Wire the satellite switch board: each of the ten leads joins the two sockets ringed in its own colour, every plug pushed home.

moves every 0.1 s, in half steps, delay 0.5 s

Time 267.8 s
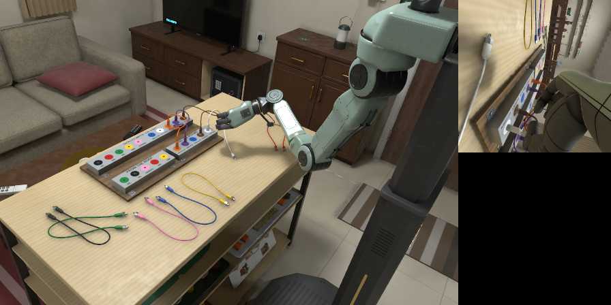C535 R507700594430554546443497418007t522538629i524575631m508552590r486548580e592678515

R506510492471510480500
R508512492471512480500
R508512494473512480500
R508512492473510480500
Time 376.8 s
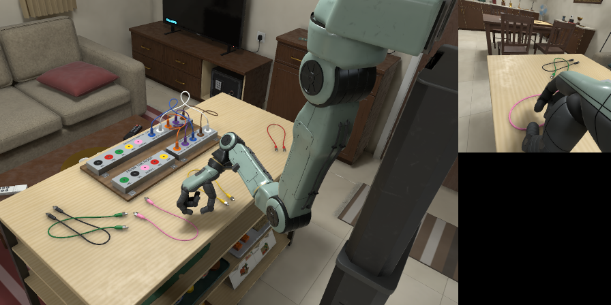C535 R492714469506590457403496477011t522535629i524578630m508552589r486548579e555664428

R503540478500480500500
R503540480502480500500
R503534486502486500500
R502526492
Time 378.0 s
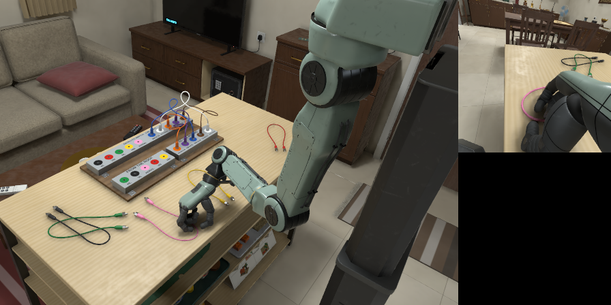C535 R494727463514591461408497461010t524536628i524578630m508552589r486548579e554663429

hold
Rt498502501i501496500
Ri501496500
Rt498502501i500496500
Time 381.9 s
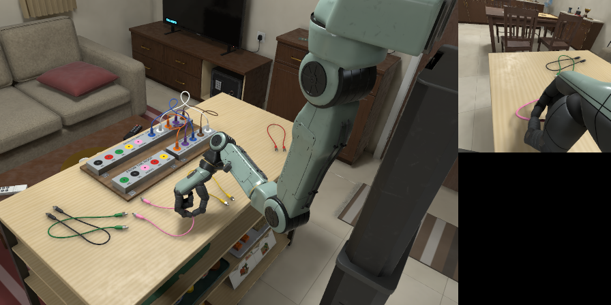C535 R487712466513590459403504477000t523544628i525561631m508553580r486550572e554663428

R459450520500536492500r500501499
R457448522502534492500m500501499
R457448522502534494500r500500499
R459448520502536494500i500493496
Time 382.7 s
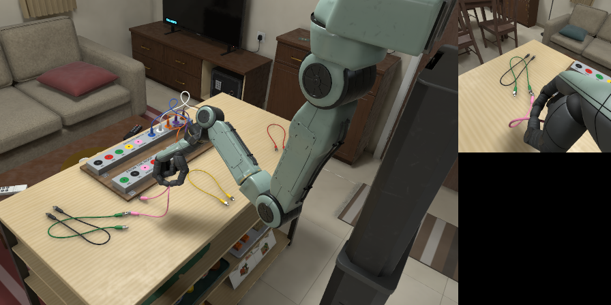C535 R468689475503590457407518531000t524545628i527561631m508554577r486552568e548663433

R472446496502536496500
R475444487502534498500
R481446477502534498500
R488454471500536498500
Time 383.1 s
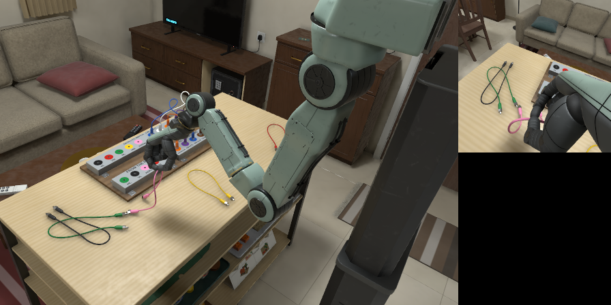C535 R459677479496591458420522555000t524545628i526561631m508554576r486552567e543661436

R501478482500536496500t499506497
R514508499500534494500
R525532519500534492500
R530548536501534490500t499505498
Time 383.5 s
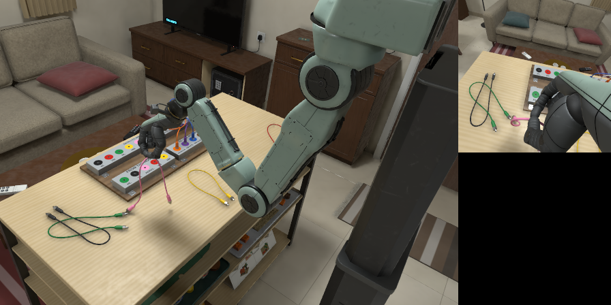C535 R452664478486592463441523578000t524545629i526561631m508554575r486552567e534659438

R537560548505534488500t499504498i500494496
R543564559507532488500i500495496m500500501
R546558567511530491500i501494496
R548550573512528493500t499505498
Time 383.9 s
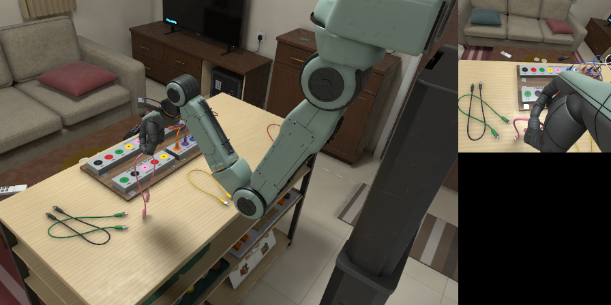C535 R452661475480592467462524590000t524545629i526561631m508554575r486552567e534659435

R552544575514524493500t500506497i502493495
R554544577514522493500
R552544577516520495500t499506497m500500499
R550548575516518495500
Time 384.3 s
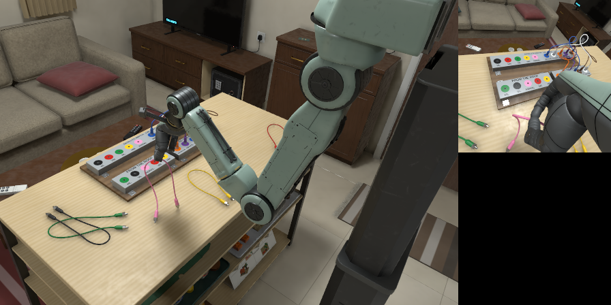C535 R460673486480595475488523596000t523545629i525561631m508554576r486552567e539661433

R548556571514514493500
R544564567514512495500
R539576558514510495500
R533582550512508495500
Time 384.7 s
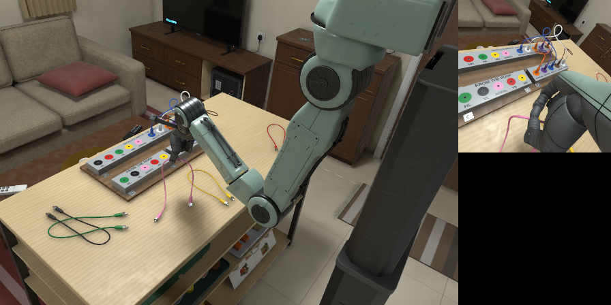C535 R471684503481597487508515599000t524545629i527561631m508554576r486552567e544662432

R530584544510508497500
R526582538510506497500
R520570529
R515558523504500500500
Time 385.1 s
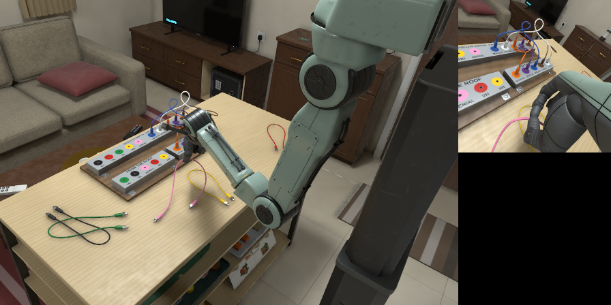C535 R482696519484599499520504598000t525545628i527561631m508554575r486552567e548663431

R513548519
R511540513
R506522506
R502506502t498505498
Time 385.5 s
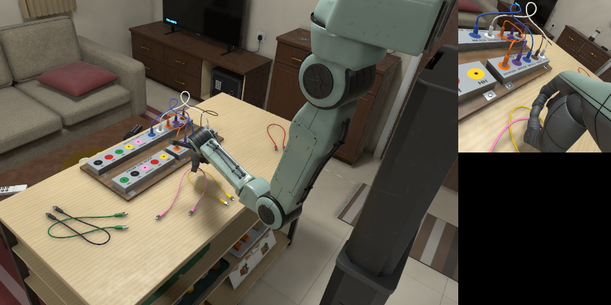C535 R488714529488599507526497597000t525545629i527561631m508554575r486552567e549663431

Rt498503499i499495497m500500501
Rt498502499i499496497m500499503r500499502
Rm500499504r500499503
Rr500499503
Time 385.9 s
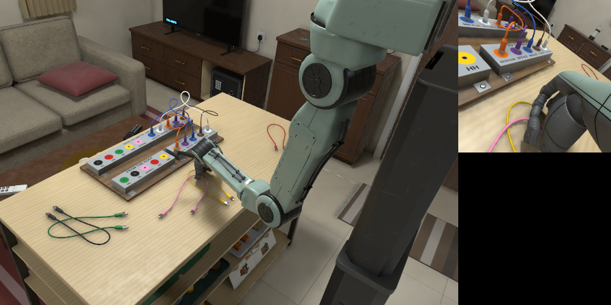C535 R492725534488599508526495597000t525545629i527561631m508554575r486552567e549663432

Rm500500502
Ri501497497m500500502r500500502
Rt499499499i500502498m500499504r500499504
R500492498t499495500i499510499m500499506r500499506
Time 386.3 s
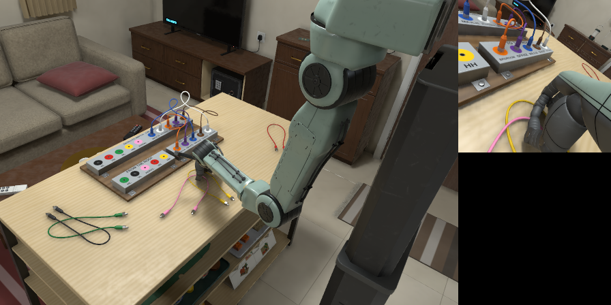C535 R492726534488599508526495597000t524545629i526561631m508554576r486551568e549663432

R500472494t499493501i498513500m500501505r500498508
R501460490m500501504
R501462486498494500500t500497500m500500503
R501470482494486500500m500500502
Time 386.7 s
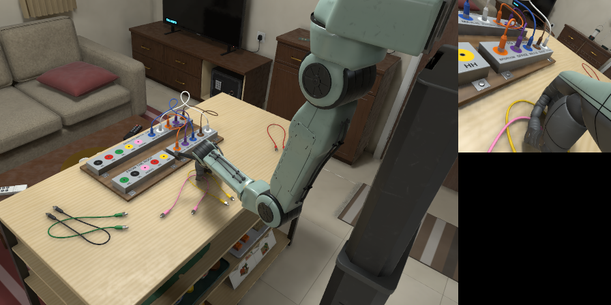C535 R492726534488599508526495597000t523545628i525562631m508553580r486550571e549663432

R501480480492478502500m500500502
R501486478490470505500
R501488474490466507500
R502488472491466510500
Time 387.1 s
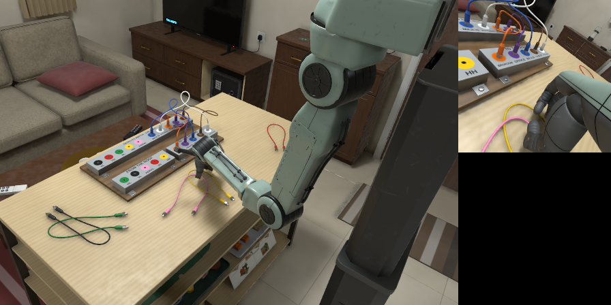C535 R492720532487599508525495597006t522539629i524574631m508553587r486548580e550663431

R502490470491468510500
R502492472491468510500
R502494472491466510500
R500494472491466510500
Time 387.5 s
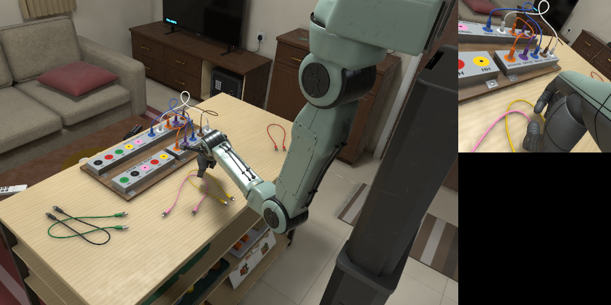C535 R492715527484599499506502600007t522538628i524575631m508553589r486548580e553663428

R499496474493466510500
R501498474493466510500
R501500474491468510500
R501502474491468512500
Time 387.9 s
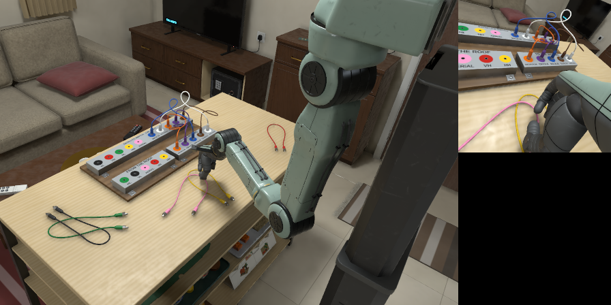C535 R492713520479597489481507598007t522538628i524575631m508553589r486548580e557664424

R501504474493466512500
R499504476493466512500
R499504476493468512500
R501506476493468512500
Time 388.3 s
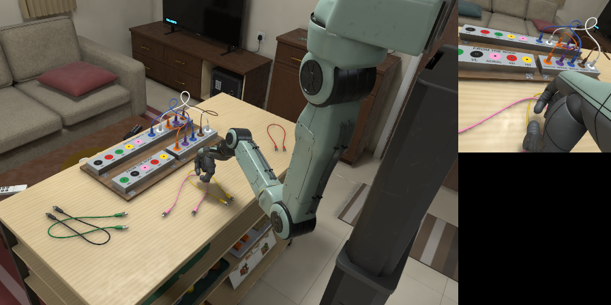C535 R492712514477595478456510589007t522538628i524575631m508553589r486548580e558664423

R499508474493468512500
R499508476493468512500
R499508476493466512500
R501510476493466512500
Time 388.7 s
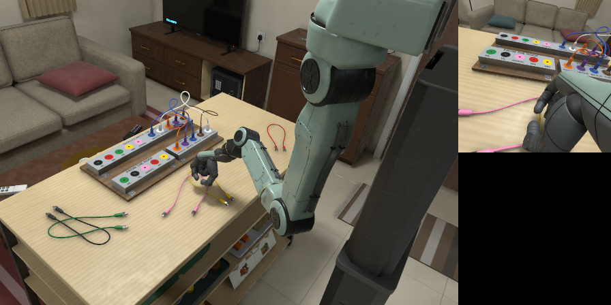C535 R492713508476591467434509574007t522538628i524575631m508553589r486548580e557664425

R501508476495468512500
R499506478495472512500
R499504482495478510500
R501504488496486506500
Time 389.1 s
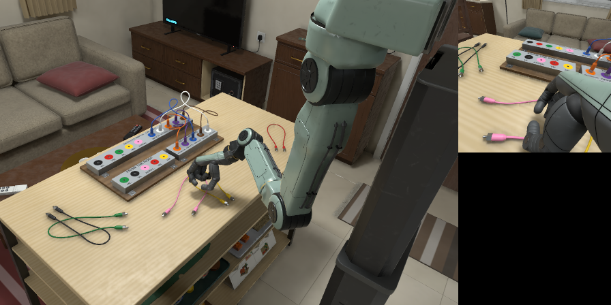C535 R492715501477587456415504552007t522538628i524575631m508553589r486548580e556663431

R500502496498494502500
hold
hold
R497512482500502500500
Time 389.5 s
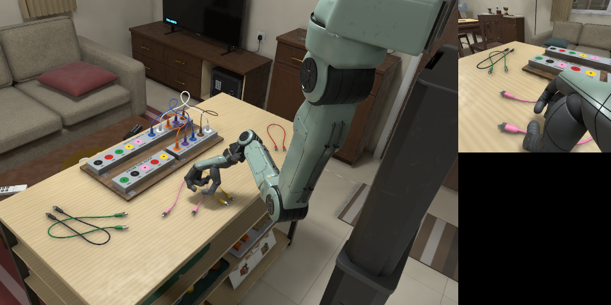C535 R492716496480584449406498533007t522538628i524575631m508553589r486548580e555662436

R494526464500506500500
R493532454500510500500
R493534454500510500500
R494530466500506500500
